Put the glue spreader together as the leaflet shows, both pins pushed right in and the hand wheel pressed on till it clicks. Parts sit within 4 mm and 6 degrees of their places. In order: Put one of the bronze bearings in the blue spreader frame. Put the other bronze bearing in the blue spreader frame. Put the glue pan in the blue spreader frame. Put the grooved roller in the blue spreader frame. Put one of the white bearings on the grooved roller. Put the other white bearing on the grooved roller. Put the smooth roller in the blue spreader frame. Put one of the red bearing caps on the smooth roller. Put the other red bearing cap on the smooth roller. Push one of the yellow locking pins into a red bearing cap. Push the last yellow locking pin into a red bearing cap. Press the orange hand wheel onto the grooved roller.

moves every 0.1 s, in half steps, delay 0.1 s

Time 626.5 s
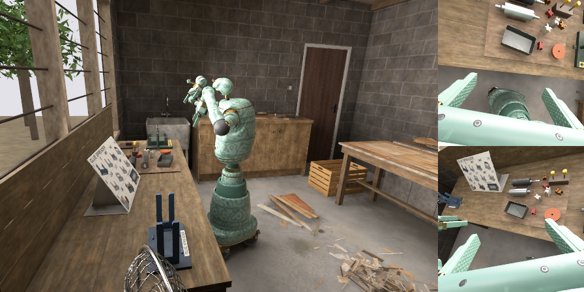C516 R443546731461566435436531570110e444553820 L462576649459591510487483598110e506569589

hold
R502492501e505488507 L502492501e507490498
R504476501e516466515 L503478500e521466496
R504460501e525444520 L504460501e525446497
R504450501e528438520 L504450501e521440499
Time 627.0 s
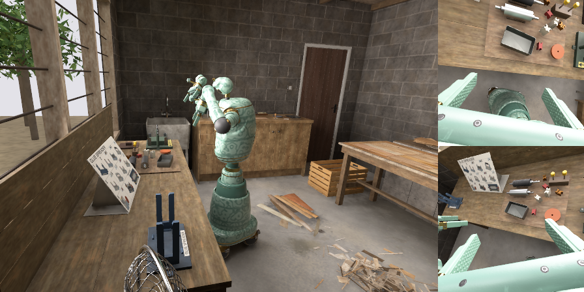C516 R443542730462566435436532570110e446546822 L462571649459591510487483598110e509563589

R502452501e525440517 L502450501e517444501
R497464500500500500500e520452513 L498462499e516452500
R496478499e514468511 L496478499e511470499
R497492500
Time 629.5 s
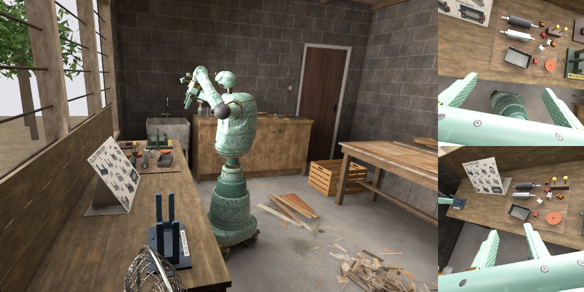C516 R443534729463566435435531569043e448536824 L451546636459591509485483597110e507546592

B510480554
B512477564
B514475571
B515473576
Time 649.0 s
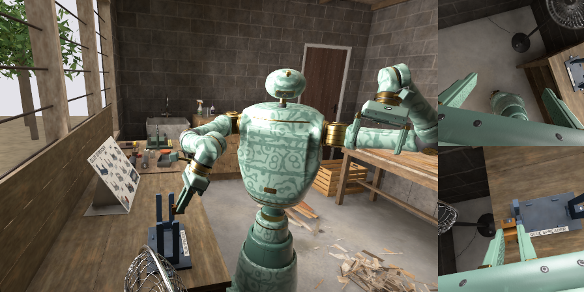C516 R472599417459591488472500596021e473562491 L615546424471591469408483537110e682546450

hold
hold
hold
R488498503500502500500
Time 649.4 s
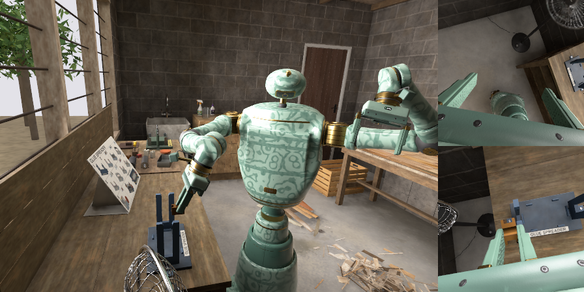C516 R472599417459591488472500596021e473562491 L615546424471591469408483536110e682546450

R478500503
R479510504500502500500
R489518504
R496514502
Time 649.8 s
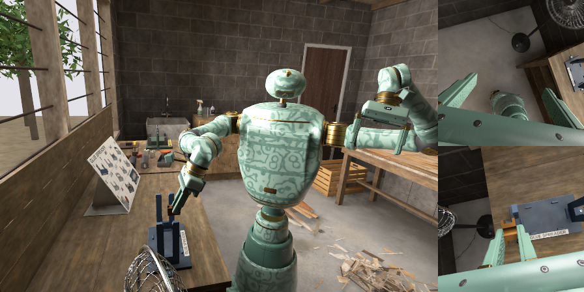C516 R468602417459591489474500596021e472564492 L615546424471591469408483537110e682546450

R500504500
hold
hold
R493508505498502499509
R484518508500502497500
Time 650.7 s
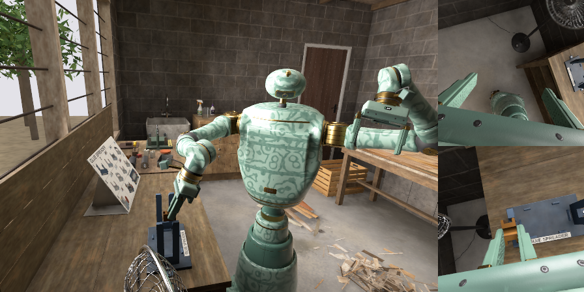C516 R464607419461591489475501597021e470567494 L615546423471591469408483537110e682546450

R499526502
R502532501499500502500
R502540501498500506500
R503544500496500512500
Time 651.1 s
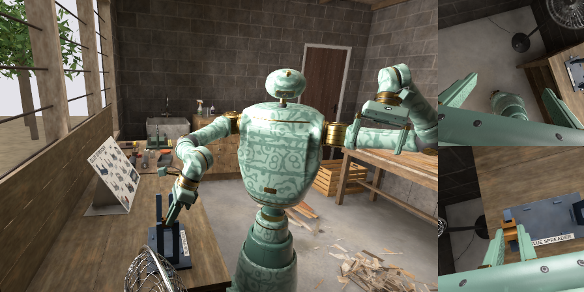C516 R464614419460591489476501597021e470571495 L615546423471591469408483536110e682546450

R503542500494500521500
R503538500493500528500
R501534498492500532500
R500536500492500532500
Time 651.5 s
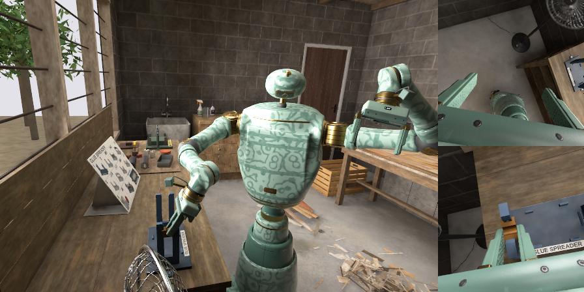C516 R464623419446583486476501597021e472577495 L615546424471591469408483537110e682546450

R501548498494500523500
R501562498496500515500
R503560500
R503550500
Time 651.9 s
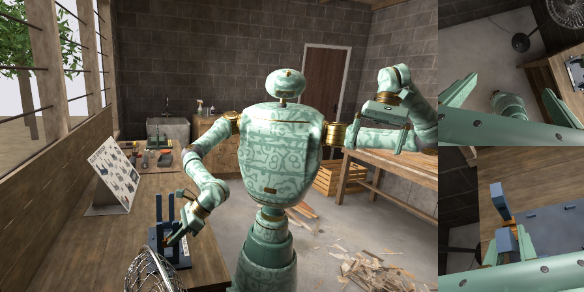C516 R463634419434574484476501597021e476583495 L615546424471591469408483537110e682546450

R504536498
R504524498
R502512497
hold
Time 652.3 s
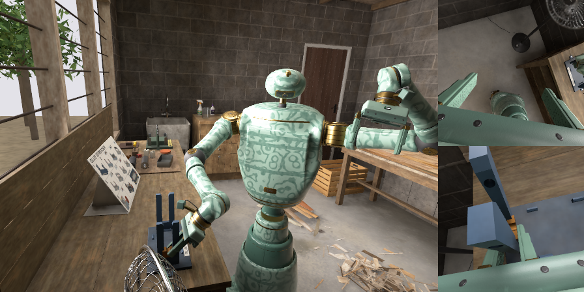C516 R464641419434573483476501597021e477585495 L615546424471591469408483537110e682546450

hold
hold
R500500500500500500500
hold
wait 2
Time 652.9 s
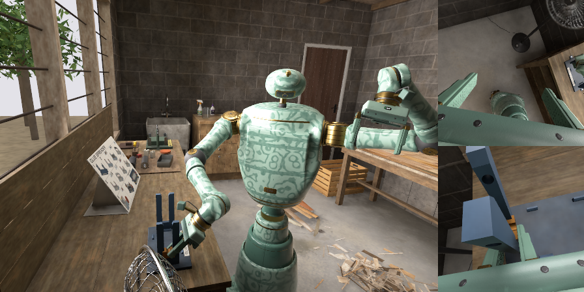C516 R464641419434573483476500597021e477585495 L615546424471591469408483536110e682546450

R500498500500500500500
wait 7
R500500500500500500510
R501500498500500500509
R503500500498500499500
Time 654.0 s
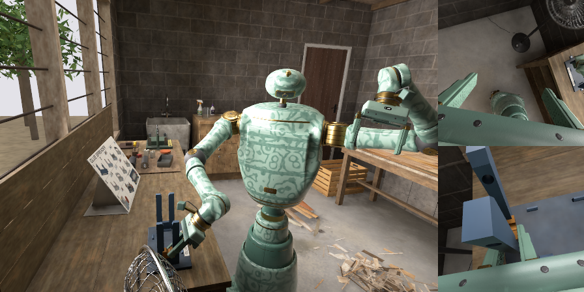C516 R464641419434573483476500597027e477585495 L615546424471591469408483536110e682546450

R503500500
hold
hold
R502498501
R515484504
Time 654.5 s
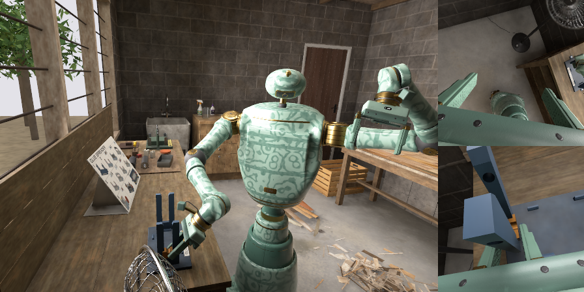C516 R464641419434573483476501597030e478585495 L615546424471591469408483536110e682546450

R529464508
R550442514
R562430521500500497513
R561424533493506492500
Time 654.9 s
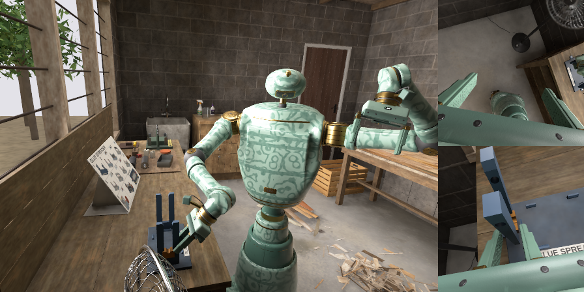C516 R472633421434573483476501597031e476584495 L615546424471591469408483536110e682546450

R551424545487512487500e473482512
R530440555481516482500
R508458557479520478500
R497472559479522475500
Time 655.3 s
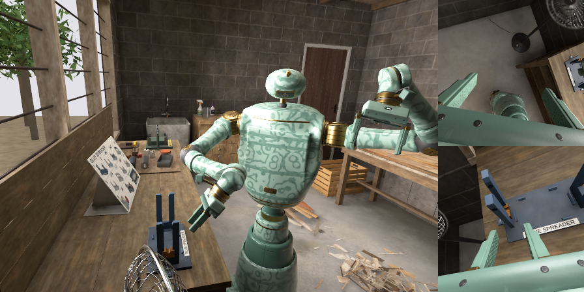C516 R480619431441578479484514598043e468581500 L615546423471591469408483537110e682546450

R494474559477522477500
R492474558477522477500
R490474558476522476500
R487478558477524474500
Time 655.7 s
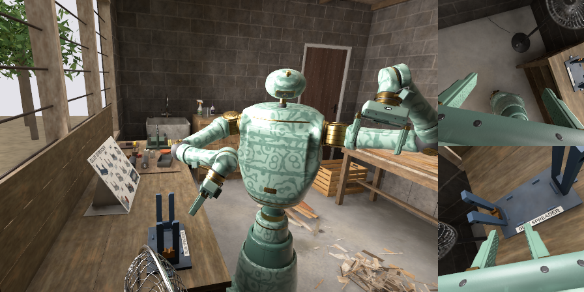C516 R479613442451583474503531595043e457578511 L615546424471591469408483537110e682546450

R481480562480524477500
R476484563482526478500
R470488563482528478500
R463490565482532481500
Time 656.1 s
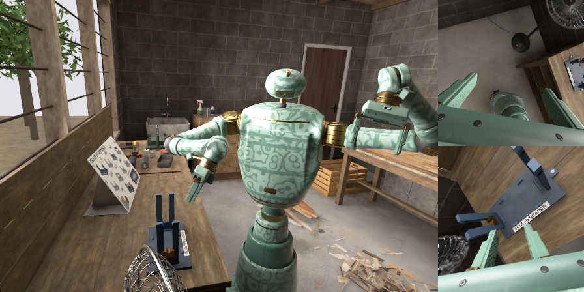C516 R476609453458586470521542588043e450576521 L615546424471591469408483537110e682546450

R455494566484532482500
R449500567487534484500
R442504566490534484500
R436508567491536485500
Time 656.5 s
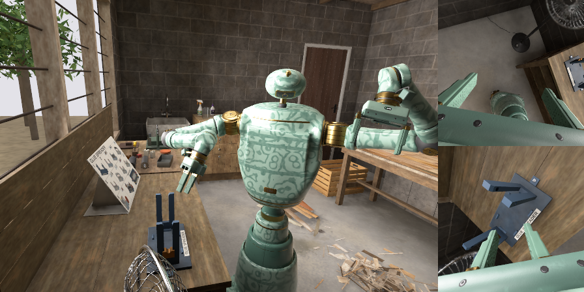C516 R467608466462587468546547575043e443573539 L615546424471591469408483537110e682546450

R431512568492536488500
R426516567495538491500
R425518565497538490500
R425520563499536489500
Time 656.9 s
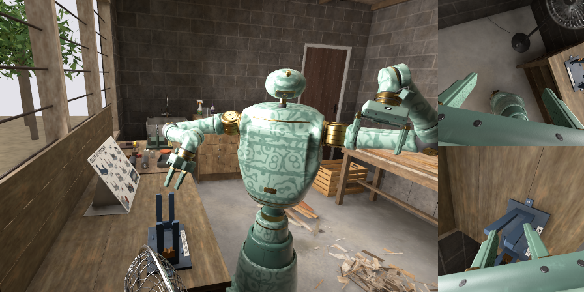C516 R451611481462589474570546555043e441566562 L615546424471591469408483537110e682546450

R426520561497536490500
R440516549499528494500
R459510536501520496500
R478506518500512497500
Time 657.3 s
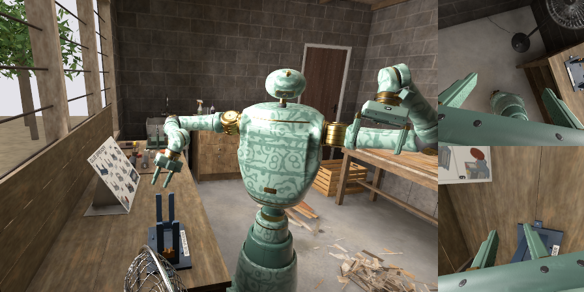C516 R438614491463591481582542538043e442561572 L615546424471591469408483537110e682546450

R492502507
R499500502500500500500
hold
hold
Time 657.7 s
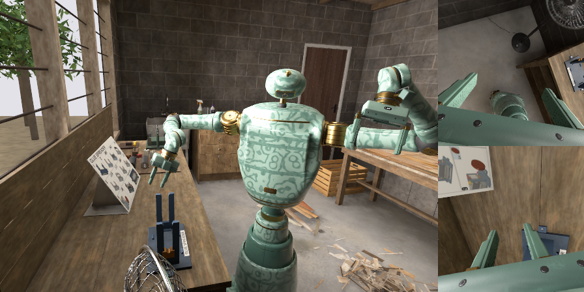C516 R435615494463591482585541534043e442560574 L615546424471591469408483536110e682546450

hold
B498497498
B494491494
B490483490
B485477486
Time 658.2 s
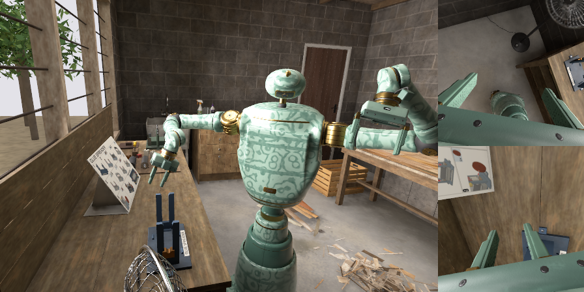C516 R434615496463591483585541534043e441560576 L614546424471591470409483537110e681546450

B481471482
B478467479
B477463477
B476462476
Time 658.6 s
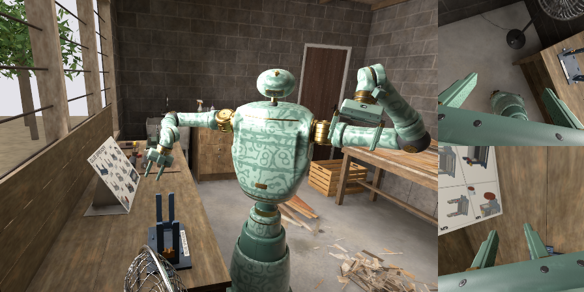C516 R423615518462591485587541529043e434560601 L598546436469591471411483542110e665546459

B475461475
B475463476
B477465478
B480469480
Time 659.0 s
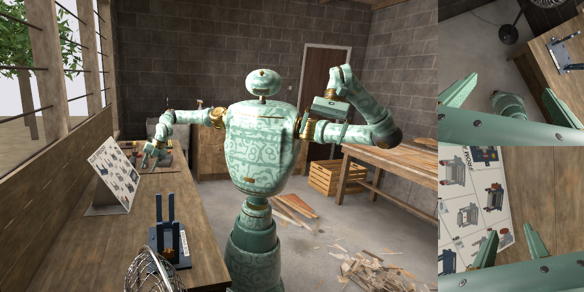C516 R411615545461591487588541523043e429560626 L580546451468591473414484548110e649546469

B483474483
B487480487
B492487492
hold
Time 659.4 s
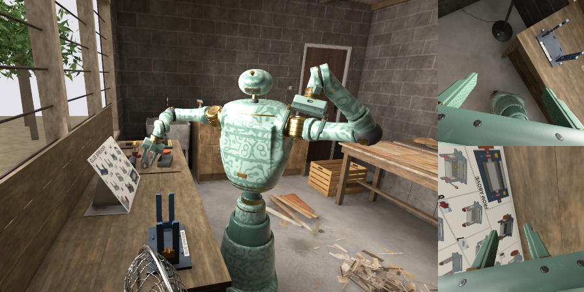C516 R405615563461591489589541519043e426560641 L569546462466591475416484552110e640546475

B498495497
B495490494
B491481489
B488473484
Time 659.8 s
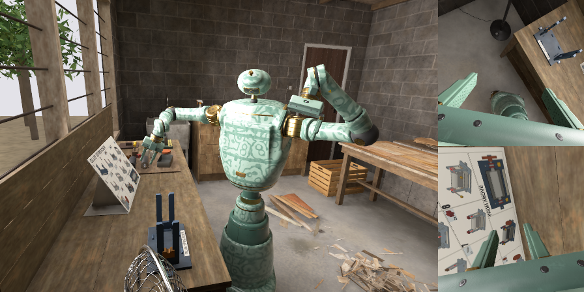C516 R403615567460591490589541518043e425560647 L567546463466591476417483553110e636546478

B485467481
B483463478
B482460476
B481458475
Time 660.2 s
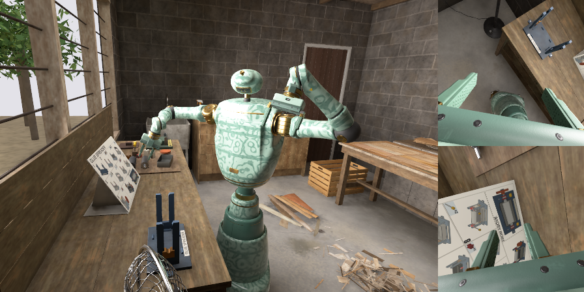C516 R395615586460591492590541513043e422560662 L553546475465591477420483557110e625546484

B481459476
B482461477
B484465479
B486471483
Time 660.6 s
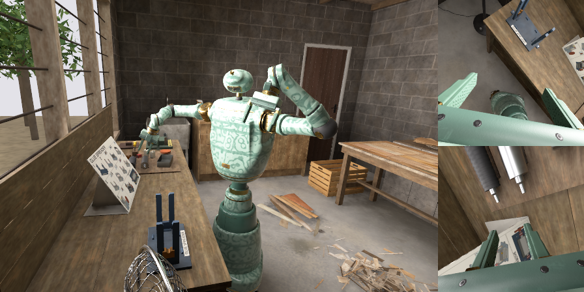C516 R385615617459591495591541506043e417560693 L534546494463591480424484563110e605546498

B489478487
B493485491
hold
hold
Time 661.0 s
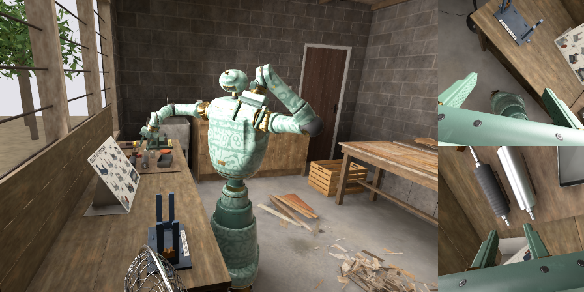C516 R382615630459591496591541503043e417560703 L527546502463591481427484566110e599546503

hold
hold
hold
hold
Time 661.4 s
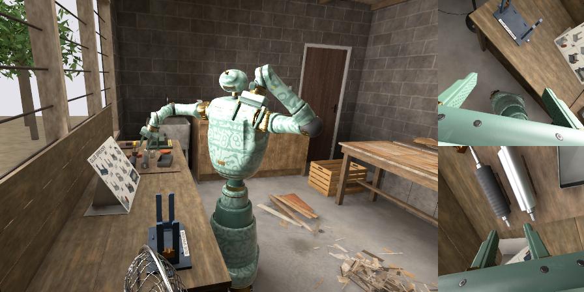C516 R382615630459591496591541503043e417560703 L527546502462591481427483566110e599546503

hold
hold
hold
hold
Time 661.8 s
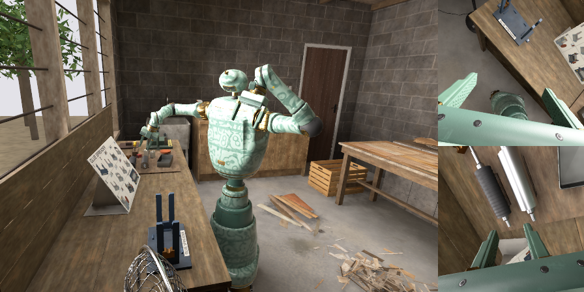C516 R382615630459591496591541503043e417560703 L527546502462591481427483566110e599546503

R489502514496508499500
R475506528494516498500
R458512546490526497500
R450516557485532496500
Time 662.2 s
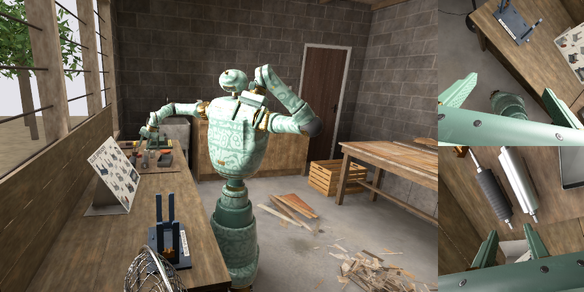C516 R379616634460592497592540495043e419558706 L527546502462591481427483566110e599546503

R443516562485536496500
R443514562485536496500
R444514560484536495500
R446516562485536493500
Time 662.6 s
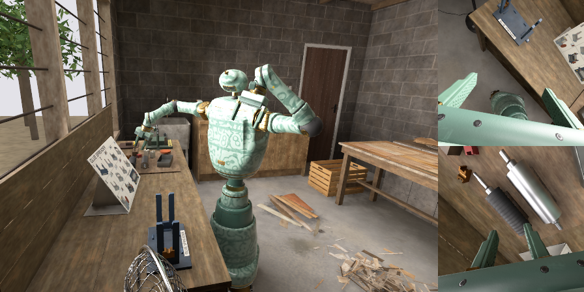C516 R367619646462593497588535468043e422554710 L527546502462591481427483566110e599546503

R446516562485536490500
R447516560486534489500
R448516559486534489500
R451516555486534486500
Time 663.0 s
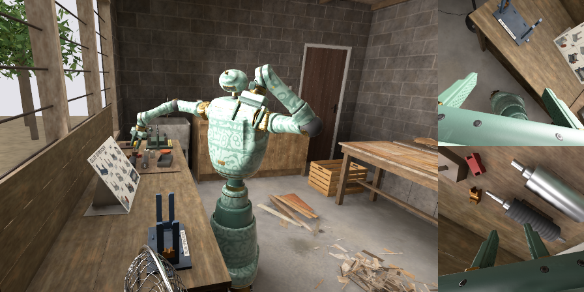C516 R356622657467594495580525446043e422553710 L527546502462591481427483566110e599546503

R452514554486534486500
R452514554487534484500
R453518552487532484500
R455524546487530487500
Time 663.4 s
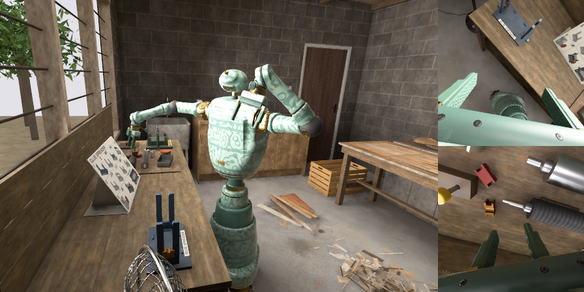C516 R346625668477597492566510425043e420557707 L527546502462591481427483566110e599546503

R468534531492520491500
R483540515497510495500
R493528505
hold
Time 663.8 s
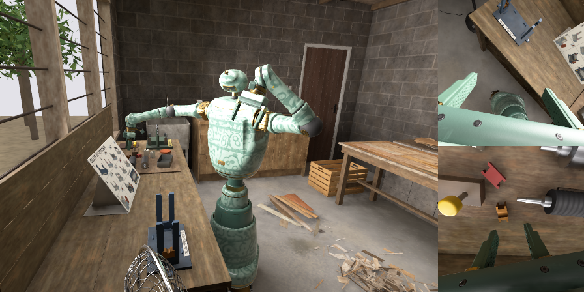C516 R338633675483598489554499416043e415564700 L527546502462591481427483566110e599546503

hold
hold
R499508507500508503500
R496518515500514503500
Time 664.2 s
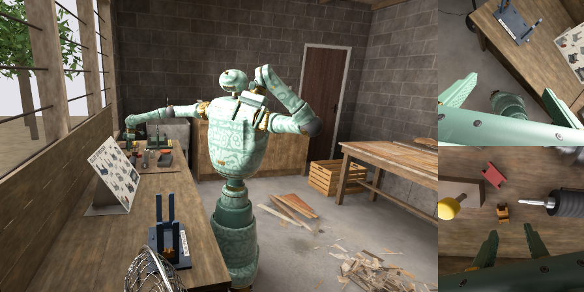C516 R338633675483598489554500416043e415564700 L527546502462591481427483566110e599546503

R495536516500516500500
R496550512500514500500
R496550505500508500500
R496540502
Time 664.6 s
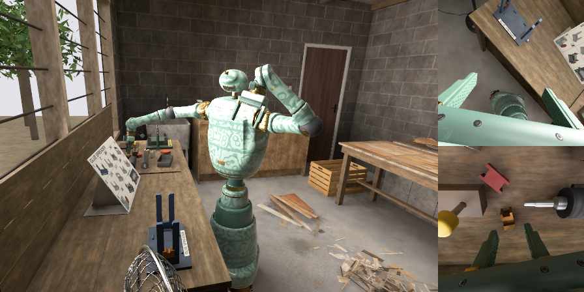C516 R337642678481598491544500410043e415568698 L527546502462591481427483566110e599546503

R497530500
R498526499
R498516499
hold
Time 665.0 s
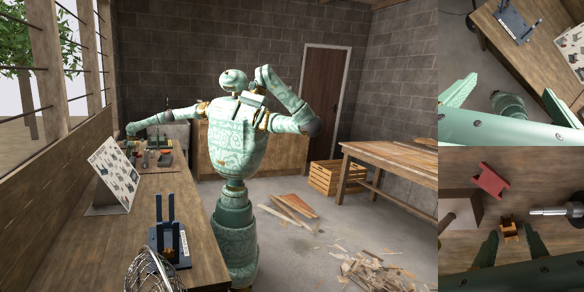C516 R336648678481598491544500410043e414572695 L527546502462591481427483566110e599546503

hold
R500498503500500500460
R500500503500500500460
R500500500500500500472
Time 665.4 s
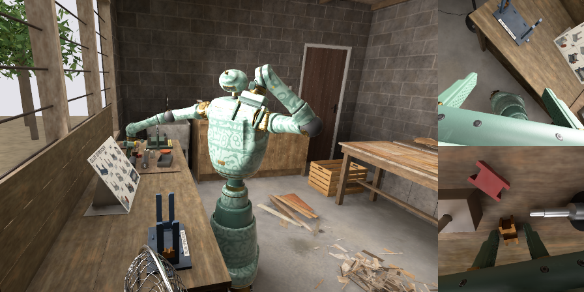C516 R336649678481598491544500410021e414572695 L527546502462591481427483566110e599546503

hold
hold
hold
R502476501
R501448498
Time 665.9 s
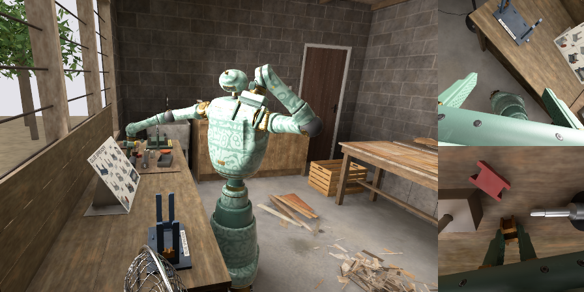C516 R336647678481598491544500410021e414571696 L526546502462591481427483566110e599546503

R503418492502496501500
R511408480503488502500
R521426463506478505500
R528456446509468507500
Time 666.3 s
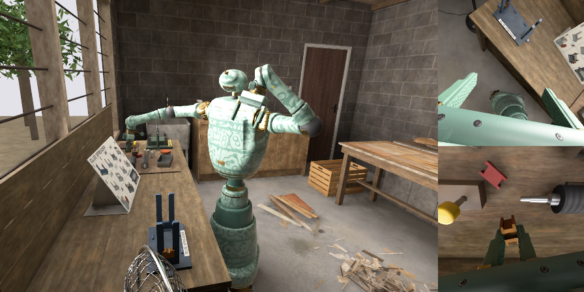C516 R338632675480598492549503413021e416565700 L527546502462591481427483566110e599546503

R531478438511464509500
R531484438511462509500
R533486437509462507500
R534484438511464506500
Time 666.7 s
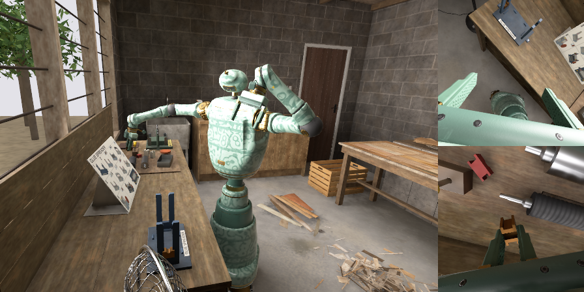C516 R345627661475597494572514432021e417561704 L527546502462591481427484566110e599546503

R533484437509464505500
R533484437510462503500
R534486435509462502500
R537484435508462499500e490506484
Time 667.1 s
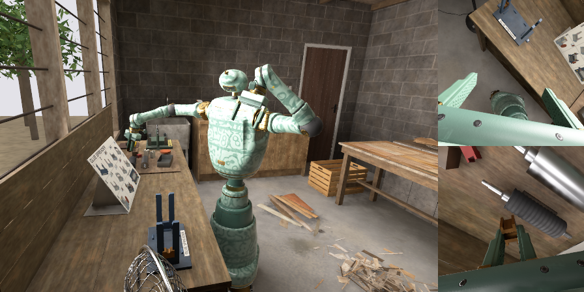C516 R353625648474596494586521454021e416562702 L527546502462591481427483566110e599546503

R537484435508462496500e488506480
R537484435507462495500
R537488437506462492500
R537488437507462491500
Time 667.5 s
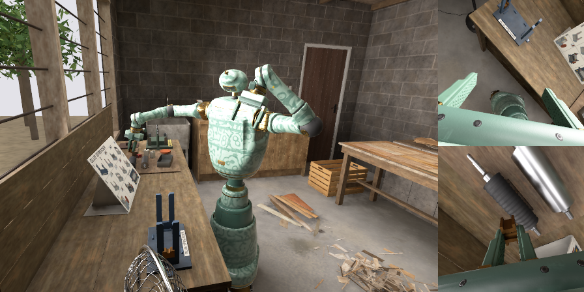C516 R360622635479597493596520481021e413564697 L527546502462591481427483566110e599546503

R536486439507464488500
R536486439506464487500
R537486440507464485500
R536486442507464485500
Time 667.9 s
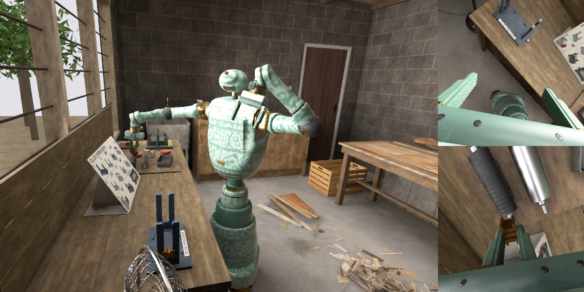C516 R368620622490599494599511508021e409567688 L527546502462591481427483566110e599546503

R535486443506466487500
R534486448507468488500
R528490458506474489500
R519492469503480492500
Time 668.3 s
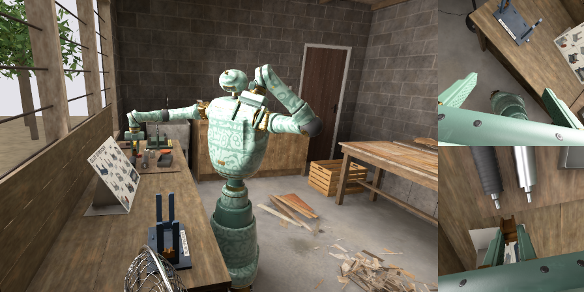C516 R375617611500600497595501530021e406569677 L527546502462591481427483566110e599546503

R510494485
hold
hold
R502500501500500500500
hold
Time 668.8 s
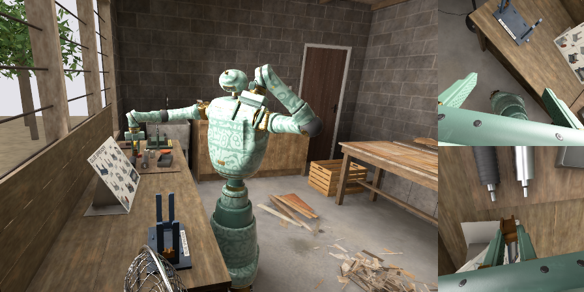C516 R376617609501600498594500534021e406569675 L527546502462591481427483566110e599546503

R500498500
B501503500
B503510500
B507521500
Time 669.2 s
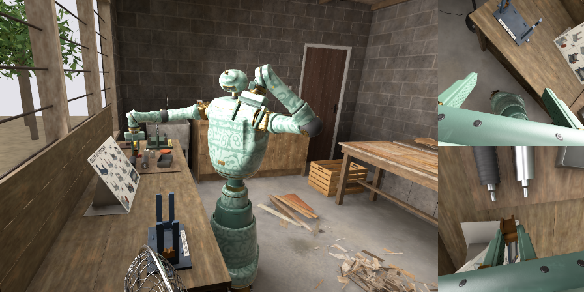C516 R376617609502600497594499534021e407569674 L527546502463591481427484566110e599546502

B511532499
B514542499
R502498497 B517550499
B519558499
